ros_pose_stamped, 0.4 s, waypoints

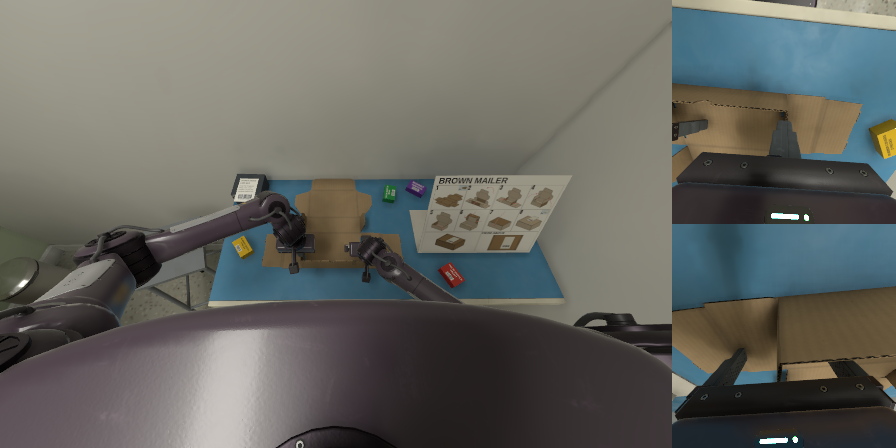R 438 -109 18, 43 -1 -90, 2 100 0, 109. L 396 112 81, 8 0 -100, 2 100 0, 0. Base. Camera 113 -2 798, 48 -1 -88, -2 -100 0
right_pose: {position: {x: 0.4376, y: -0.1088, z: 0.0177}, orientation: {x: 0.009, y: 0.975, z: -0.002, w: 0.221}}
right_gripper: {position: 0.1094}
left_pose: {position: {x: 0.3963, y: 0.1124, z: 0.0812}, orientation: {x: 0.008, y: 0.999, z: 0.002, w: 0.042}}
left_gripper: {position: 0.0000}
base: {forward: 0.0000, left: 0.0000, turn_left: 0.000}

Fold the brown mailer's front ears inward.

right_pose: {position: {x: 0.4361, y: -0.1097, z: 0.0084}, orientation: {x: 0.008, y: 0.972, z: -0.002, w: 0.233}}
right_gripper: {position: 0.1095}
left_pose: {position: {x: 0.4514, y: 0.1129, z: 0.1024}, orientation: {x: 0.011, y: 0.999, z: 0.001, w: 0.051}}
left_gripper: {position: 0.0003}
base: {forward: 0.0000, left: 0.0003, turn_left: 0.000}
